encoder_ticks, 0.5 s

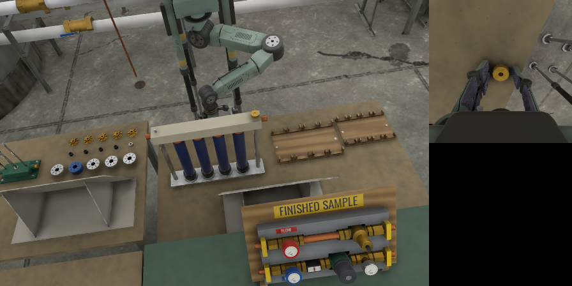R joints -64 90 106 134 -79 -79 5, 563 -11 700, 0 0 -100, -97 -25 0, 46. Torso joints 612. Base. Camera 1644 56 2007, -61 -5 -79, 10 99 -13
1317,3074,3249,3571,1148,1152,2104,46,612,0,0,2048

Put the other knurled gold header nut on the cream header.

1317,3074,3247,3571,1146,1152,2104,20,612,0,0,2048
